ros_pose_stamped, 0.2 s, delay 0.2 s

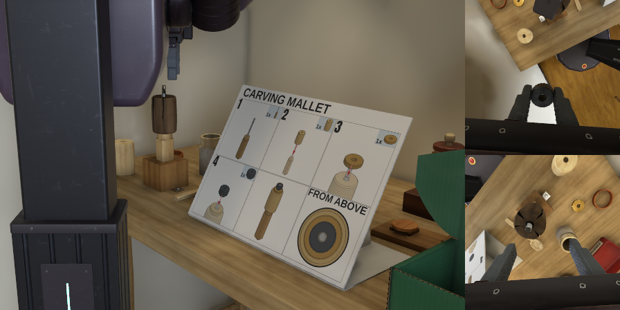R 385 -135 274, 1 0 -100, 100 -2 1, 75. L 376 58 422, 0 0 -100, -99 -12 0, 30. Base. Camera -1010 -226 470, 96 -3 -27, -3 -100 1
right_pose: {position: {x: 0.3853, y: -0.1351, z: 0.2736}, orientation: {x: 0.715, y: 0.699, z: 0.004, w: 0.003}}
right_gripper: {position: 0.0749}
left_pose: {position: {x: 0.3764, y: 0.0577, z: 0.4220}, orientation: {x: 0.747, y: -0.665, z: 0.000, w: 0.001}}
left_gripper: {position: 0.0300}
base: {forward: 0.0000, left: 0.0000, turn_left: 0.000}

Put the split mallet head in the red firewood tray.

right_pose: {position: {x: 0.3663, y: -0.1128, z: 0.2722}, orientation: {x: 0.700, y: 0.715, z: 0.001, w: 0.000}}
left_pose: {position: {x: 0.3775, y: 0.0593, z: 0.4219}, orientation: {x: 0.747, y: -0.665, z: 0.000, w: 0.002}}
left_gripper: {position: 0.0204}
base: {forward: 0.0001, left: 0.0000, turn_left: 0.000}
